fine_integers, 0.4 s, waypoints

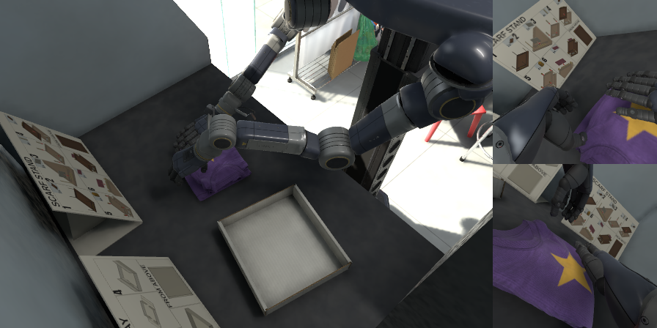R 412 -305 761, 31 0 -95, 95 -9 31, 29, tips 56 104 75, 27 143 96, 5 152 104, -17 145 98, -40 123 85. L 520 -208 841, -10 -10 -99, -84 54 3, 52, tips 15 -13 124, 21 -80 125, 4 -80 125, -12 -81 121, -28 -82 109. Base. Camera 759 391 1738, -34 -47 -82, -77 64 -4
41204,-30541,76069,21499,19590,3396,2856,5605,10367,7465,2683,14292,9642,451,15154,10371,-1719,14490,9772,-3990,12277,8489,51994,-20821,84120,14530,-26354,578,5198,1503,-1336,12406,2088,-8048,12526,386,-8020,12540,-1213,-8060,12129,-2768,-8241,10948,0,0,0

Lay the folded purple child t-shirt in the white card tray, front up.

47479,-33032,82711,20909,24831,2061,2894,5599,10388,7452,2690,14483,9588,450,15263,10218,-1728,14415,9809,-3966,12266,8552,52022,-21064,83798,13664,-26302,175,5180,1518,-1310,12406,2084,-8069,12527,391,-8016,12536,-1209,-8081,12131,-2760,-8250,10944,8,-6,3
